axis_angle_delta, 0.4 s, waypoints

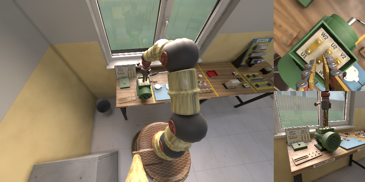R 602 45 221, 0 0 -100, 76 -65 0, 14. Camera 45 185 950, 51 -6 -86, -11 -99 0

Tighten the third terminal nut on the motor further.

position: -0.3 0.0 -0.1; rotation: 0.12 0.00 0.99 3.5
